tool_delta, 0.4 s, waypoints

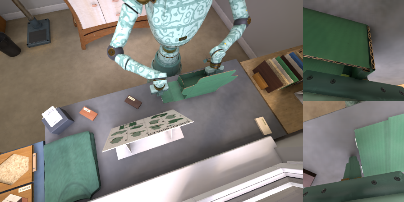R 50 855 390, 1 100 0, 97 -1 26, 0. L 437 852 488, 12 88 -47, 96 1 27, 9. Base. Camera 872, 0 93 37, 100 0 0

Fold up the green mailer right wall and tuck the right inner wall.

R499500509500500500500 L501502507500496500491 B500500500
